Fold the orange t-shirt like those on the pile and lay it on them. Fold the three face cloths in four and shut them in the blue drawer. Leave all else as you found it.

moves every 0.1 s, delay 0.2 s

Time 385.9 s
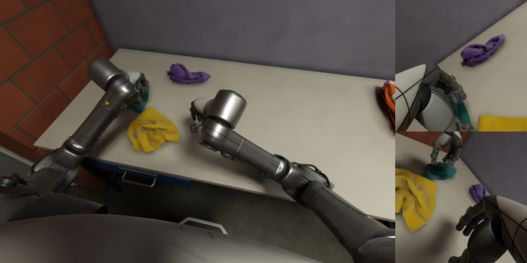C555 R498623342499600506456494590044t514521634i525581635m506581635r489582632e579618284 L442624380501600508489508401043t514478634i525420635m507419635r489418631e393619288 E512555

R478510501499493500500t500507499i500495500m500497500r500498500e502484516 L501509499499497500500t500500499r500502500
R480511502499493500500t500501500i500499500m500499500e498489512 L502509499499497500500t500499499i500501500m500501500
R482511502499493501500t500505499i500497499m500498499e494495507 L501510499499497501500
R483510501499494501500t499497500i500501500m501500500 L501510499499498501500
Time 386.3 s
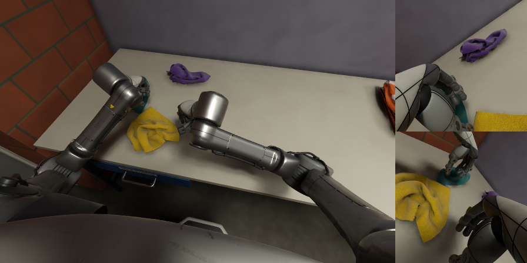C555 R488628343499600504447496585036t515526634i525577635m506579635r489580631e578613291 L442628380501600506494506400041t514478634i525420635m507420635r489420631e395621287 E512555

R485510502499495501500i500501500 L501509499499498500500
R486510502499496500500m500500501 L500509499499498500500
R487510503500497500500 L500510499
R488510504 L501511499499499500500
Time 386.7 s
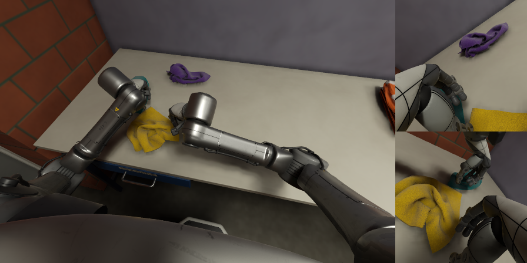C555 R480633344499600502440498580039t514523634i525578635m507579635r489580631e574612292 L442633380500600505497505400040t514477634i525421635m507421635r489421631e397622286 E512555

R489510503500498501500 L502511498499499500500
R491511503500497500500 L501510499499499500500
R493510504 L500509499499499500500
R495508503500499500500 L500508499
